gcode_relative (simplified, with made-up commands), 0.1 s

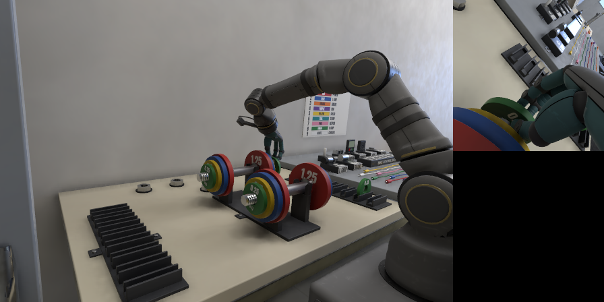R 543 -75 122, 0 -1 -100, 12 -99 1, 12, tips 13 28 103, 20 53 105, 4 53 106. Base. Camera -78 557 301, 80 -57 -18, -57 -82 4

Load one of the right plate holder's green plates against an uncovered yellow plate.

G91 G1 X0.6 Y-2.7 Z8.5 A1.3 B0.1 C2.4 S20.6
M100 (thumb) 0.5 -2.0 -0.1
M100 (index) 0.0 1.5 -0.3
M100 (middle) 0.0 1.6 -0.4
